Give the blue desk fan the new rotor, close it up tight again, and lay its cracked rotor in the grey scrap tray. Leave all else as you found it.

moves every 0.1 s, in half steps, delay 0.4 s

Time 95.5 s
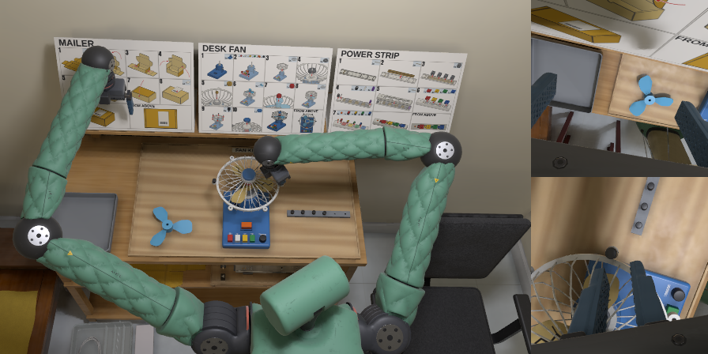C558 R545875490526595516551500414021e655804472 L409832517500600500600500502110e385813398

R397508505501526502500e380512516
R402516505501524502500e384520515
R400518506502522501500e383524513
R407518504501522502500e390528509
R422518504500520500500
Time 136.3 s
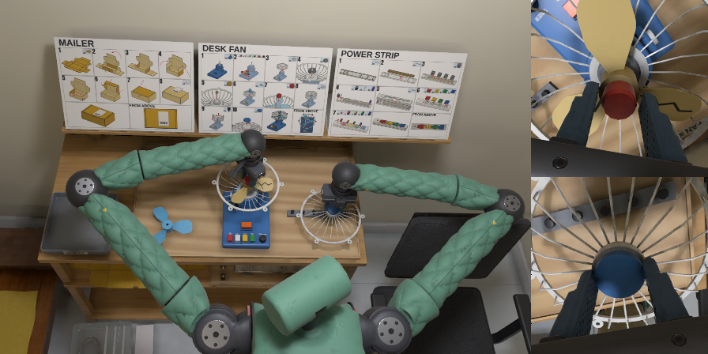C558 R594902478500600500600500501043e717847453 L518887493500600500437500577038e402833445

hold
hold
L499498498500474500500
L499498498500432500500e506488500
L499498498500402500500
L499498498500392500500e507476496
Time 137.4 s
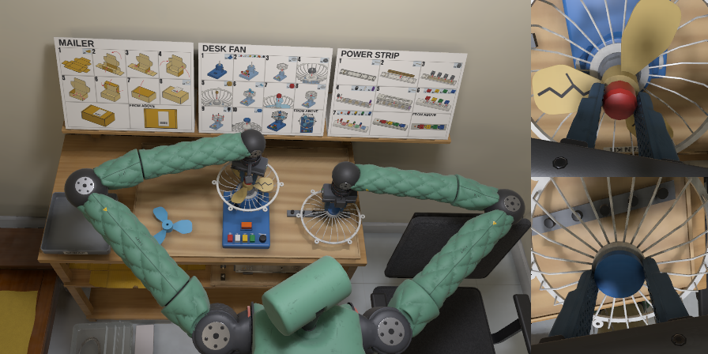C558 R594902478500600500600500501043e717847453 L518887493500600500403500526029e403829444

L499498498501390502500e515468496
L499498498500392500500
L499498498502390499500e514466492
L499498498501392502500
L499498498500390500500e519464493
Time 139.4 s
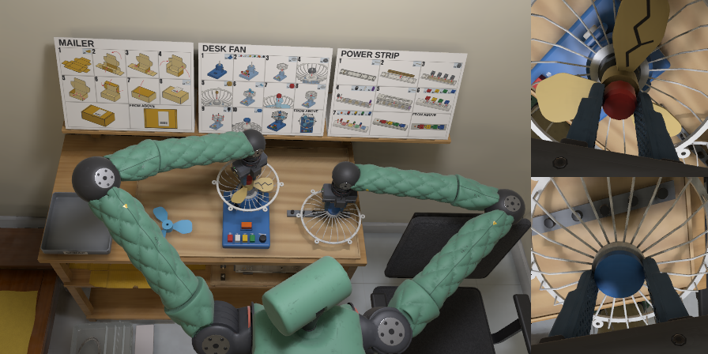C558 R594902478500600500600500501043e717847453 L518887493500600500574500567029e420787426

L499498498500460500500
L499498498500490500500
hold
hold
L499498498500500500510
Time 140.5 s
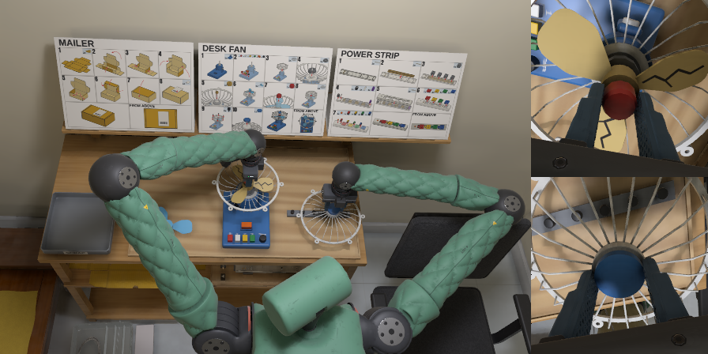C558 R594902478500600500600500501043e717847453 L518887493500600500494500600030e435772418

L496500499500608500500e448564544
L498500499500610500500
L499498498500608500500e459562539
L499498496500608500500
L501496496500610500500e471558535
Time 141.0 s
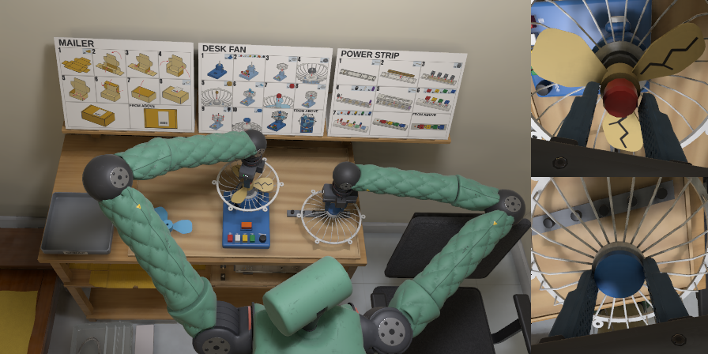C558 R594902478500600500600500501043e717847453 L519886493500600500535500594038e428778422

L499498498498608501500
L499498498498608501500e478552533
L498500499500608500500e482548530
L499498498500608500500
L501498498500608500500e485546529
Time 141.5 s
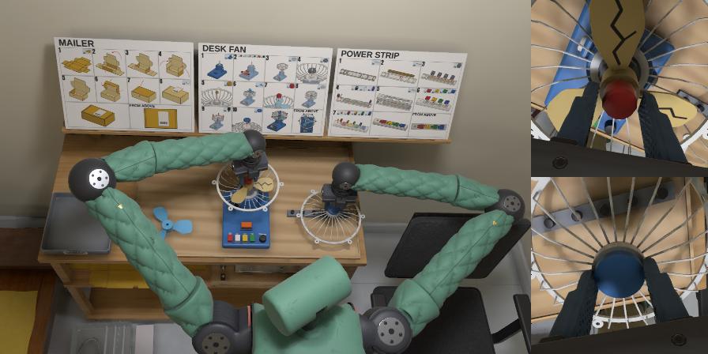C558 R594902478500600500600500501043e717847453 L518887493500600501598500519038e416793429

L499498498500606500500
L499498498500608500500e490542524
L499498498500606500500
L499496498500610500500e492540523
L499498498500610500500
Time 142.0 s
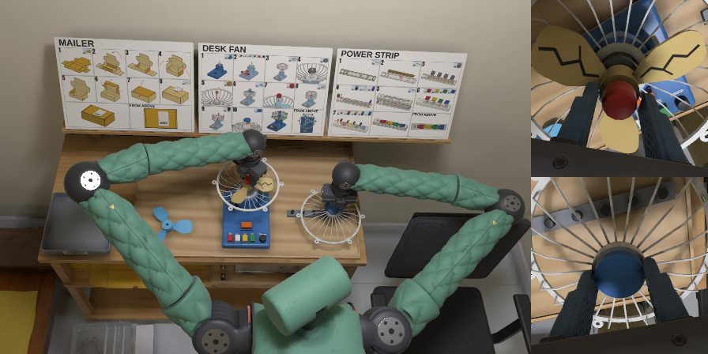C558 R594902478500600500600500501043e717847453 L518887493500600500568500427038e409806435

L501498498500608500500e496536522
L501500496500608500500
L499498498500610500500e497534520
L499498498500610500500
L499496498500610500500e497532520
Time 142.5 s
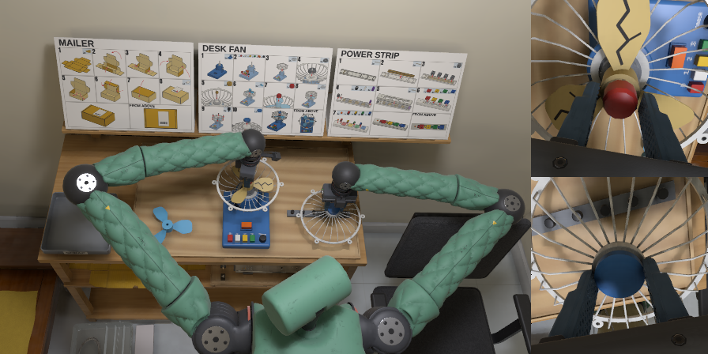C558 R594902478500600500600500501043e717847453 L518886493500600500475500403038e405816439

L499498496500608500500
L499498498500608500500e499532519
L501498498500608500500
L501496498500608500500e501530516
L499498498500610500500
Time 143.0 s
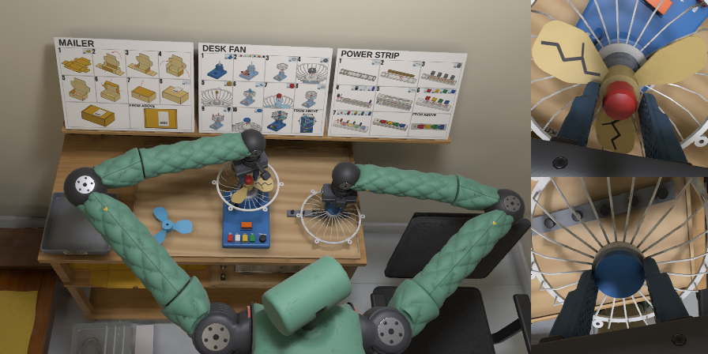C558 R594902478500600500600500501043e717847453 L518887493500600500405500470038e403825442

L499498498500586500500e499524513
L499498498500540500500
hold
hold
hold
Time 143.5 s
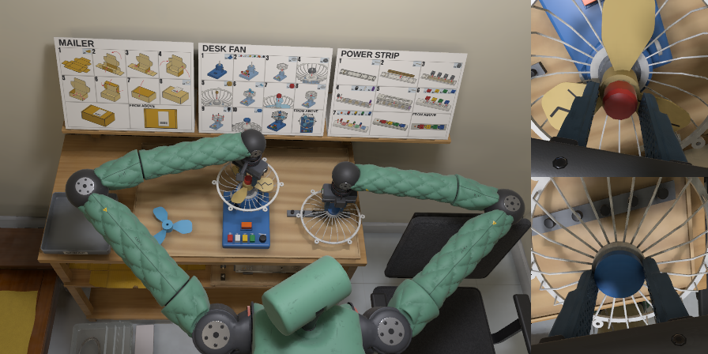C558 R594902478500600500600500501043e717847453 L518887493500600500424500565038e402833445

L499498498500500500462
hold
hold
hold
L499496498502476499500
L499496498502434499500e506488500
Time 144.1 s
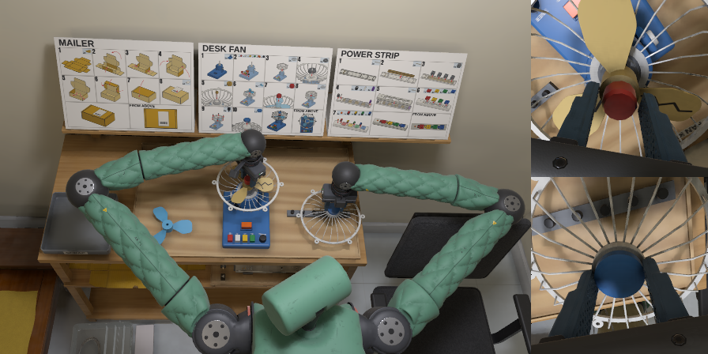C558 R594902478500600500600500501043e717847453 L518887493499600500437500577038e402833446

L499496498500402500500
L499496498500394500500e507476496
L499496498502390499500
L499496498502392499500e509472493
L499496498500390500500
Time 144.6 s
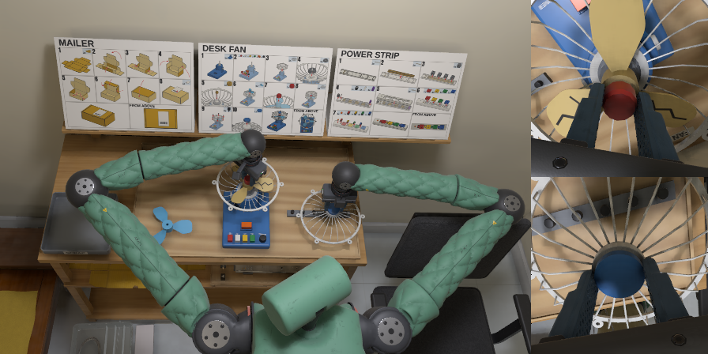C558 R594902478500600500600500501043e717847453 L518887493500600500421500561029e402832445

L499496498500390500500e511470495
L499496498500392500500
L499496498500392500500e513470494
L499496498500392500500
L499496498500390500500e517468493
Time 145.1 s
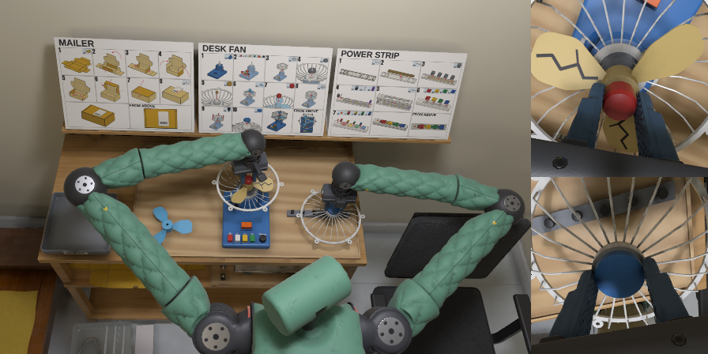C558 R594902478500600500600500501043e717847453 L518887493500600500406500466029e403825442

L499496498500390500500
L499496498501392502500e517464493
L499496498501392502500
L499496498500392500500e521462492
L499496498500390500500
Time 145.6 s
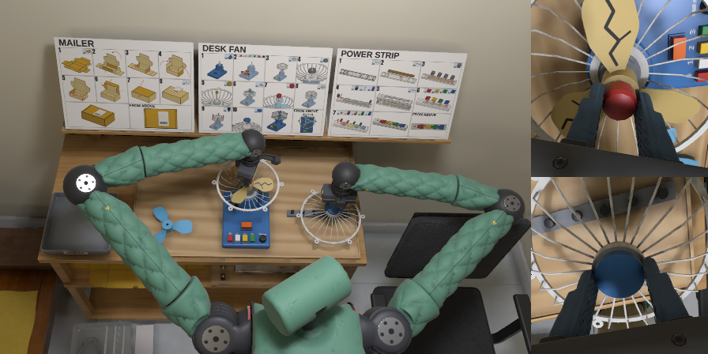C558 R594902478500600500600500501043e717847453 L518887493500600500478500402029e405816439

L499496498500390500500e526460490
L499496498500392500500
L499496498500390500500e530456489
L499496498500392500500
L499496498500390500500e536452488
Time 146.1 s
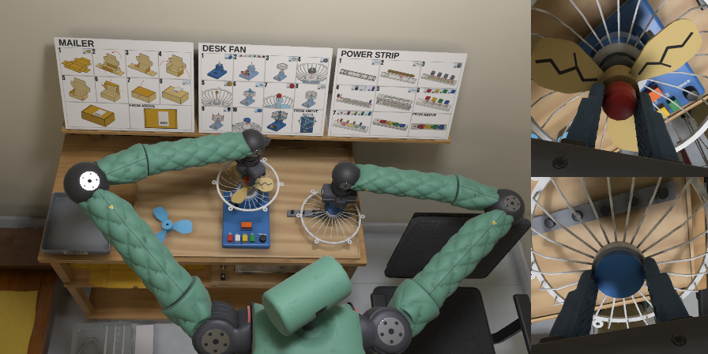C558 R594902478500600500600500501043e717847453 L518887493500600500571500430029e409806434

L499496498500392500500
L499496498501390502500e544448485
L499496498500392500500e548446484
L499496498500394500500
L499496498501390502500e560444483
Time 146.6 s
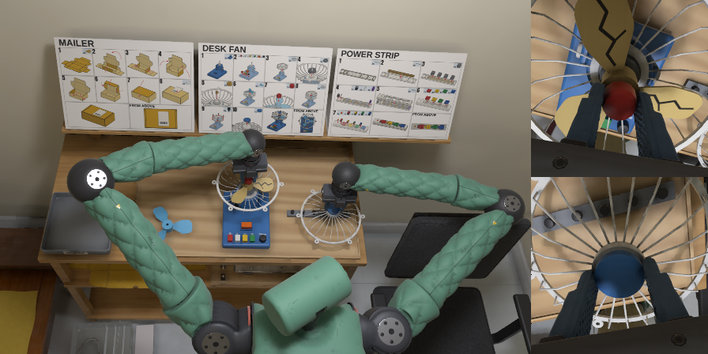C558 R594902478500600500600500501043e717847453 L518886493500600500597500522029e416794429

L499496498501390502500
L499496498500416500500e556456486
L499496498500458500500
hold
hold
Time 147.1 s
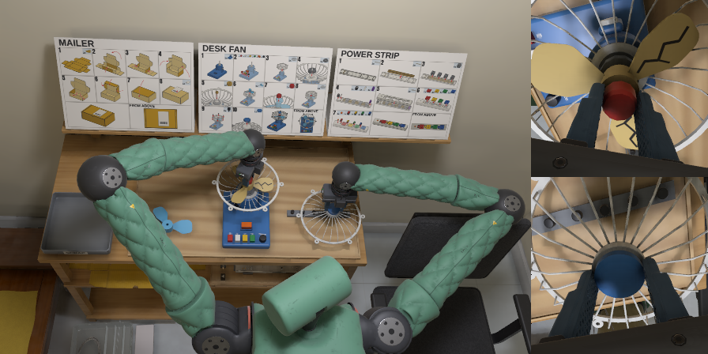C558 R594902478500600500600500501043e717847453 L518886493500600500542500591029e427779422

L499496498500500500510
L499496498500500500509
hold
hold
L499498496500508500500
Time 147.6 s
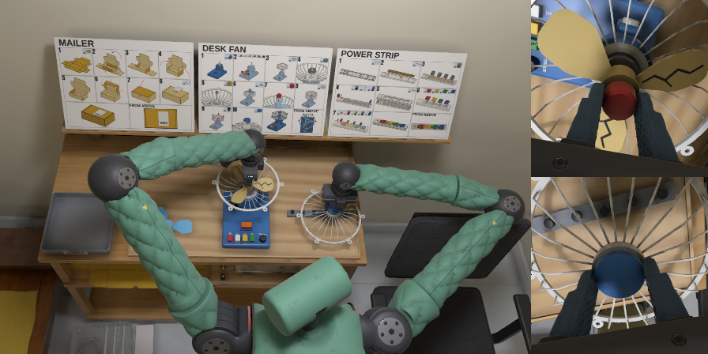C558 R594902478500600500600500501043e717847453 L518886493500600500494500600029e434772418

L499498496500546500500
L497498497500586500500e453556540
L496500499500606500500
L498498499500610500500e452564543
L499498498500608500500
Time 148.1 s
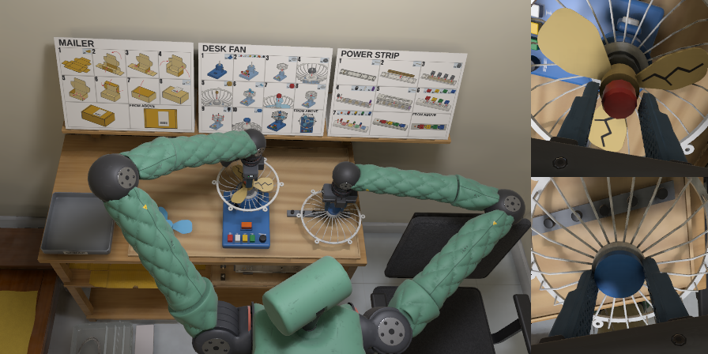C558 R594902478500600500600500501043e717847453 L519886493500600500496500600038e434772419

L501498496500608500500e465560537
L499498498500606500500e470554534
L499496498500610500500
L499498498500608500500e476552534
L499500498500608500500
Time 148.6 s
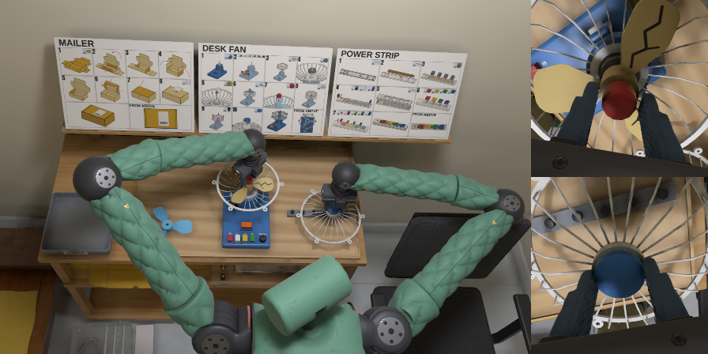C558 R594902478500600500600500501043e717847453 L518886493500600500570500571038e420787426

L499498498500608500500e484548530
L499498498500608500500
L499496496500608500500e489544526
L499498498500608500500
L499498498500606500500e493540525
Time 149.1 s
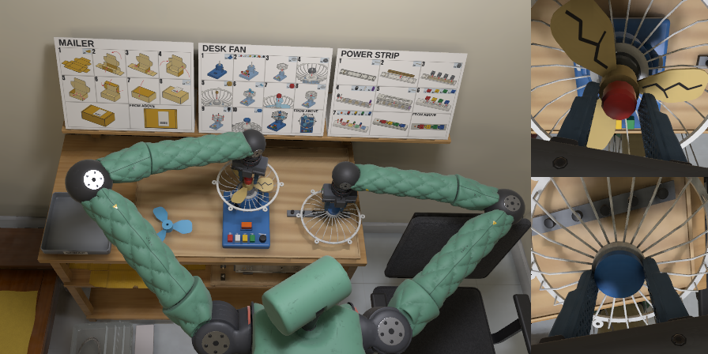C558 R594902478500600500600500501043e717847453 L518886493500600500595500469038e412801432

L499498498501606502500
L501498498500608500500e496538524
L499498498500610500500
L499498498500608500500e495536520
L499498496500610500500
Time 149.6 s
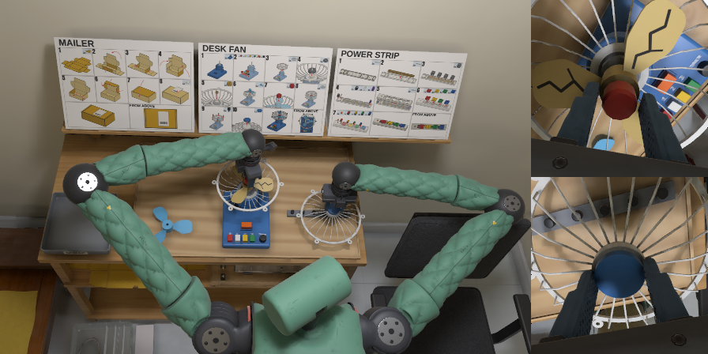C558 R594902478500600500600500501043e717847453 L518886493500600500525500403038e407812437

L501498496500610500500e498534521
L499498498500610500500
L499496498500610500500e499532519
L499498498500608500500
L501498498500610500500e499530517
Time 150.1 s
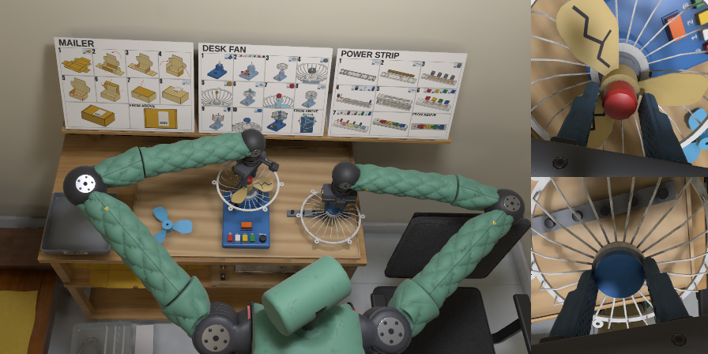C558 R594902478500600500600500501043e717847453 L518886493500600500432500427038e404821441

L499498498500610500500
L499496498500606500500e501530516
L499498498500600500500
L499498498500564500500e501518510
L499500498500522500500
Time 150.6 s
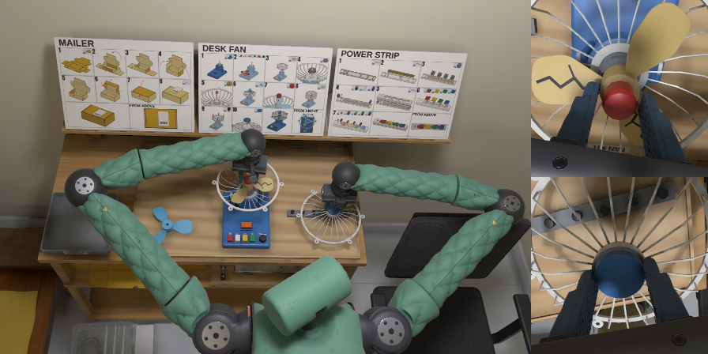C558 R594902478500600500600500501043e717847453 L518886493500600500402500520038e402829444

L501496498
hold
hold
hold
L499498498500500500462
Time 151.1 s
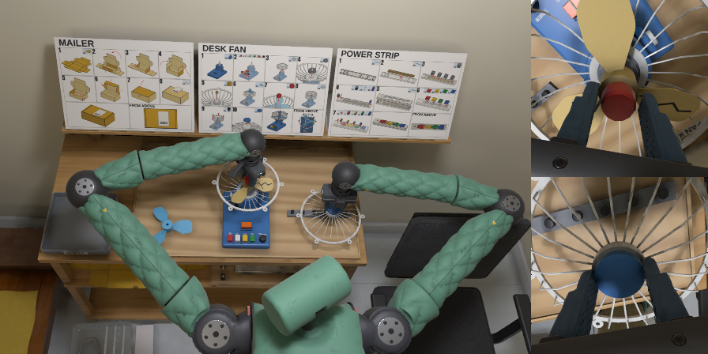C558 R594902478500600500600500501043e717847453 L518886493500600500437500578038e402834446

hold
hold
hold
L499496498502476499500
L499496498502434499500e504490501
L499496498500402500500e508478498
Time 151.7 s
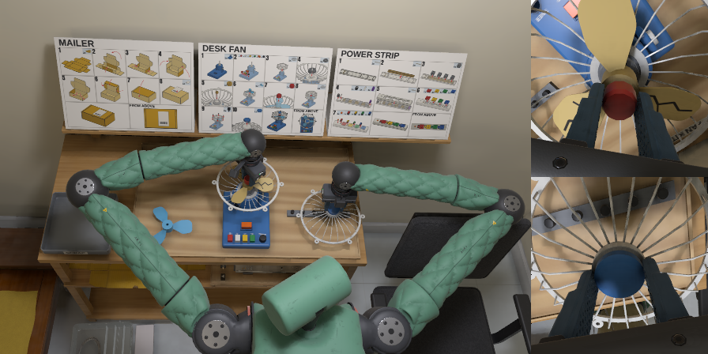C558 R594902478500600500600500501043e717847453 L518886493500600500437500577029e402834446

L499496498500390500500
L499496498500392500500e507476496
L499496498500392500500
L499496498502392499500e511472495
L499496498502390499500
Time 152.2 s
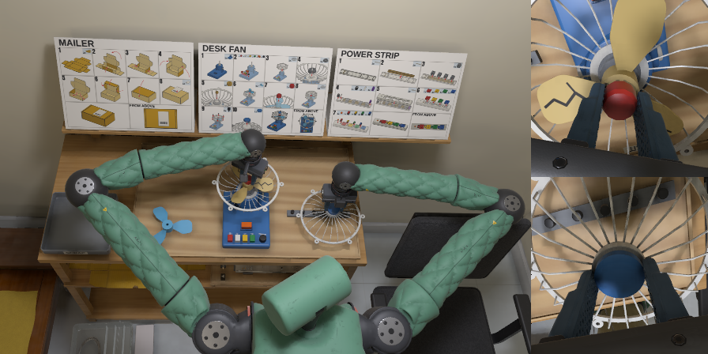C558 R594902478500600500600500501043e717847453 L518886493500600500406500535028e402831445

L499496498500394500500e513472494
L499496498500392500500
L499496498502392499500e513470494
L499496498502392499500
L499496498500390500500e517466493
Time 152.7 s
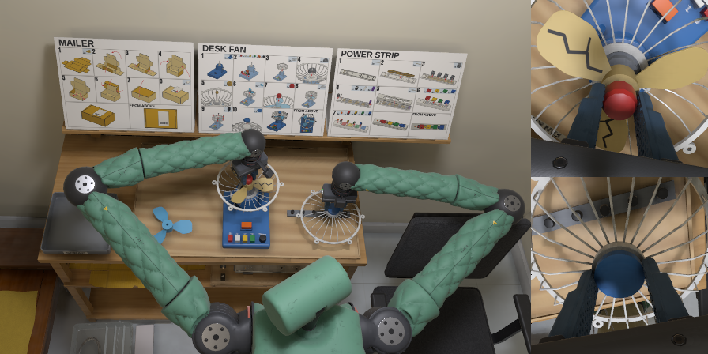C558 R594902478500600500600500501043e717847453 L518886493500600500420500439028e403824442

L499496498500390500500
L499496498501392502500e519464493
L499496498500392500500
L499496498500392500500e523462491
L499496498501390502500
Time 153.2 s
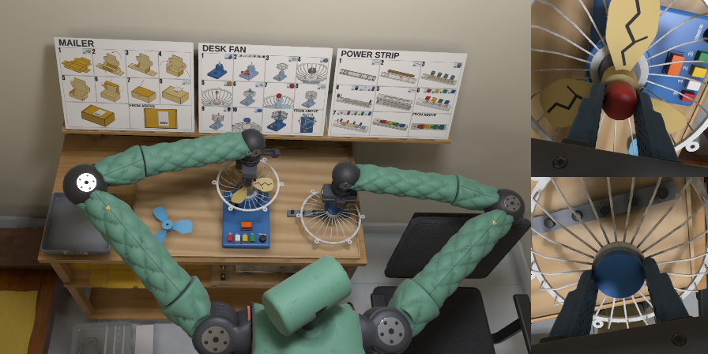C558 R594902478500600500600500501043e717847453 L518886493500600500499500400028e406815438

L499496498501394502500e527460492
L499496498500390500500e530456489
L499496498500394500500
L499496498501394502500e534454488
L499496498500392500500
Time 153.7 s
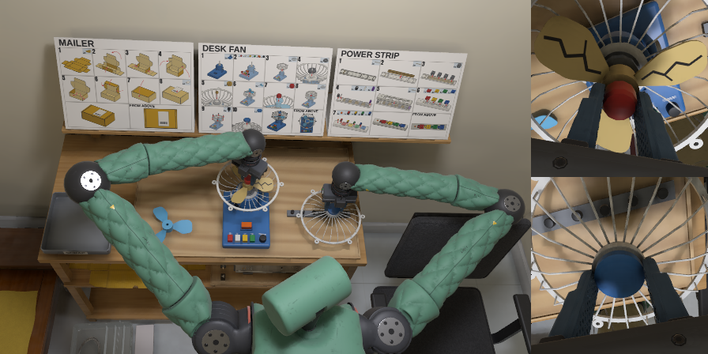C558 R594902478500600500600500501043e717847453 L518886493500600500589500455028e410804434

L499496498500392500500e542450486
L499496498501390502500
L499496498501390502500e552446485
L499498498500392500500e555446482
L499498496502394499500
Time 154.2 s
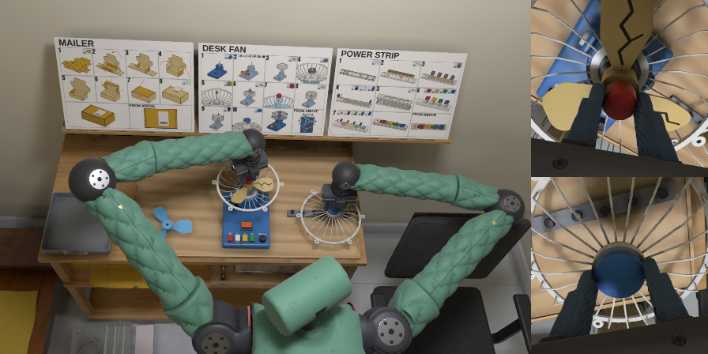C558 R594902478500600500600500501043e717847453 L518886493500600500591500541028e417792428

L499496496502416499500
L499496498500458500500
hold
L499498498500500500500
hold
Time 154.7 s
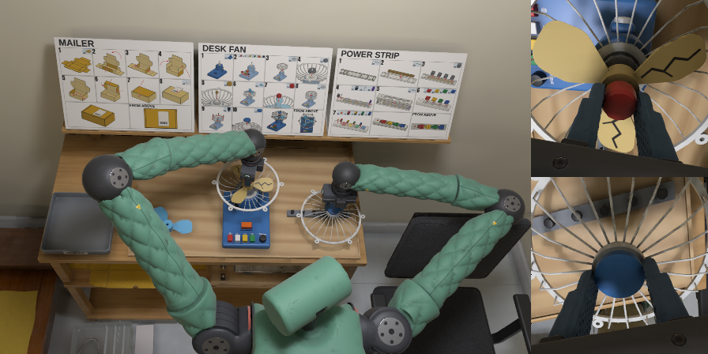C558 R594902478500600500600500501043e717847453 L518886493500600500505500600028e430776421

L499498496
hold
hold
L499498496
hold
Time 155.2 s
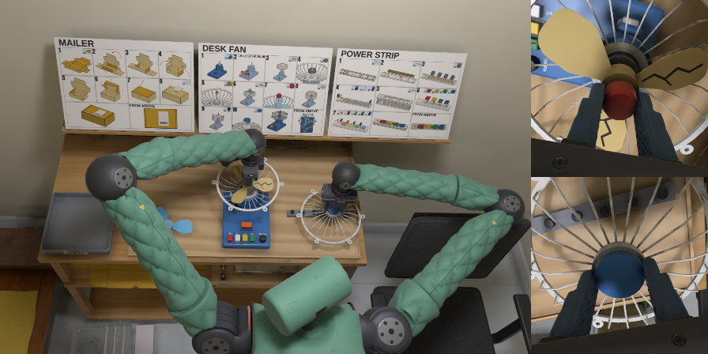C558 R594902478500600500600500501043e717847453 L518886493500600500494500600028e433774419

hold
L499496496
L499492496e490516517
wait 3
L499484496e484520517
L497470497e468532520
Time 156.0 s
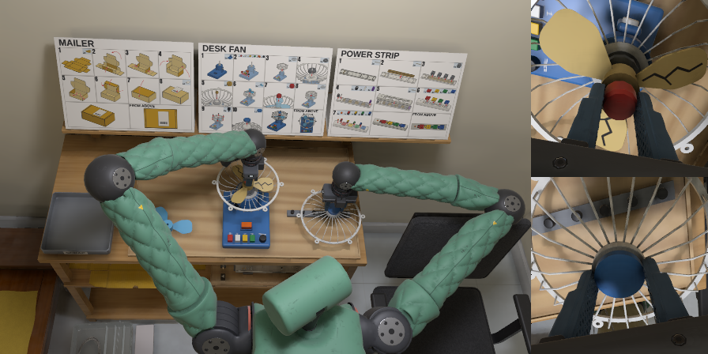C558 R594902478500600500600500501043e717847453 L518885493499600500495500600028e432774419

L491468498500502500500e465536516
L484476501500506500500e465538516
L470490504500514500500e454552520
L457498508500522500500e436570523
L441506513499530498500e418594526
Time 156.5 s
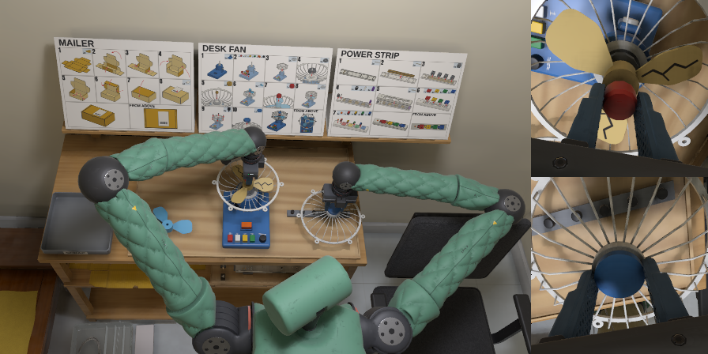C558 R594902478500600500600500501043e717847453 L518882493500600500495500600028e427778420

L429510514500536500500e412608521
L423510514500538500500e415616516
L427510513500536500500e433596505
L427508515500536500500e450568493
L429510514501538502500e459554489
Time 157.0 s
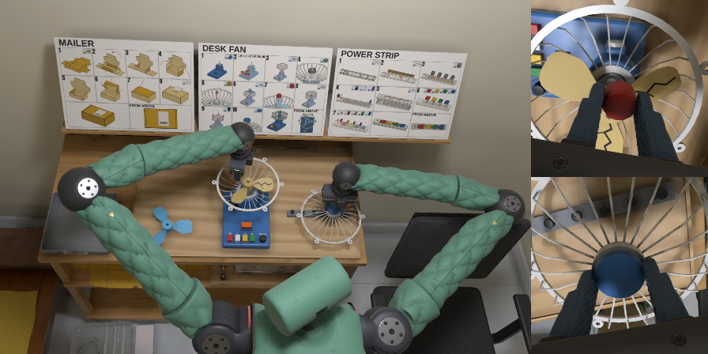C558 R594902478500600500600500501043e717847453 L507881496500600500514500599028e411793422

L435512512501538502500e459568495
L439518511501536502500e462570496
L443526512500536500500
L449532510500538500500
L460538505501536502500
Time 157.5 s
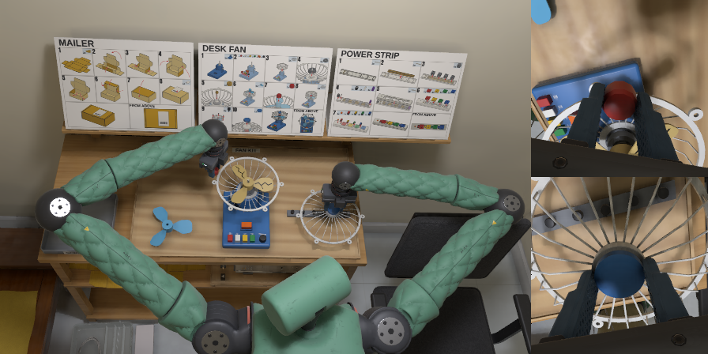C558 R593902478500600500600500501043e717847453 L487884500500600500548500588028e392816419

L466546506501536502500
L476552505500536500500e491528505
L482558503500536500500e494526508
L485564500501538502500e498526513
L490572501500538500500e499530517
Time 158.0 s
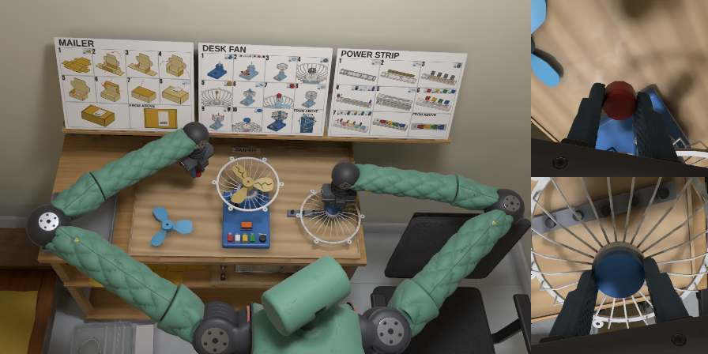C558 R593902478500600500600500501043e717847453 L474892502500600500572500569028e383831415

L494572500500538500500e499530517
L494570500500534500500e501526518
L496564499502528499500e499534517
L498556499502520499500e497546518
L499542498500510500500e499540519
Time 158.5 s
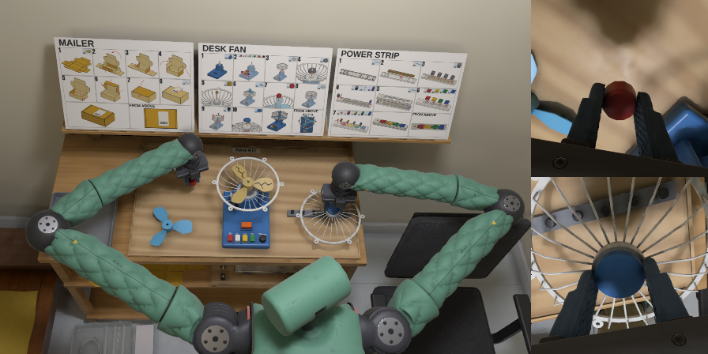C558 R593902478500600500600500501043e717847453 L469911504500600500593500537028e380839415

L501528498
L501512498
hold
hold
hold
